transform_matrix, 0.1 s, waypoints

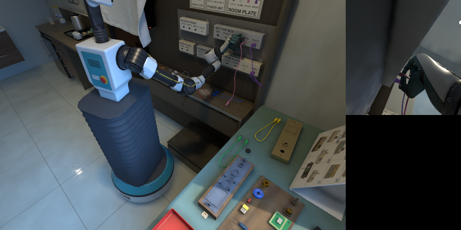R 502 -601 1172, 1 -100 1, 1 1 100, 0, tips 16 36 106, 19 55 109, 7 45 62, -10 43 56, -22 42 51. Base. Camera -644 -772 1643, 62 39 -68, 47 -88 -7
matrix: 1.000 0.007 0.010 0.502 0.010 0.008 -1.000 -0.601 -0.007 1.000 0.008 1.172; gripper: 0.000; thumb: 0.016 0.036 0.106; index: 0.019 0.055 0.109; middle: 0.007 0.045 0.062; ring: -0.010 0.043 0.056; little: -0.022 0.042 0.051
base: 0.000 0.000 0.000

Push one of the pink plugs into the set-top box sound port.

matrix: 1.000 0.010 0.006 0.503 0.006 0.003 -1.000 -0.602 -0.010 1.000 0.003 1.171; gripper: 0.001; thumb: 0.016 0.035 0.106; index: 0.019 0.056 0.109; ring: -0.010 0.043 0.057; little: -0.021 0.042 0.051
base: 0.000 0.001 0.001
